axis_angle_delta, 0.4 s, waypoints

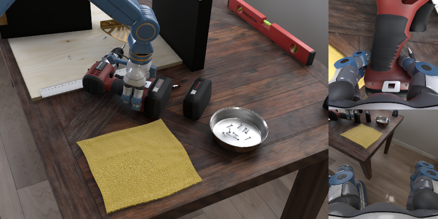R 393 -34 947, 34 81 -49, 94 -33 10, 115, tips 0 -72 116, 15 70 117, -15 70 117. L 309 584 808, -7 -1 -100, -8 100 0, 56, tips 0 42 115, 15 -30 117, -16 -44 117. Camera 642 -267 1546, -21 72 -66, 95 32 4

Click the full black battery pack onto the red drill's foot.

right position: 0.0 0.0 0.0
left position: -0.4 0.0 0.2; rotation: 0.90 0.10 -0.43 0.3; gripper: 4.1; thumb: 0.0 -2.4 -0.9; index: 0.0 2.1 -0.9; middle: 0.0 2.2 -0.5
